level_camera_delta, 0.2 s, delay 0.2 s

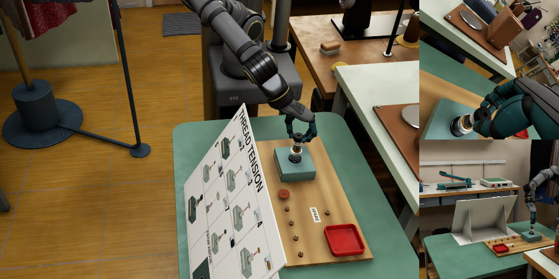R 214 709 794, 1 100 0, 94 -1 -34, 19, tips 13 24 105, 20 55 105, 6 55 105. Base. Camera 840, -1 67 74, 100 2 0

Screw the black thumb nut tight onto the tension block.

R500509500501534501486t500503499i500498499m500497499 B500500500
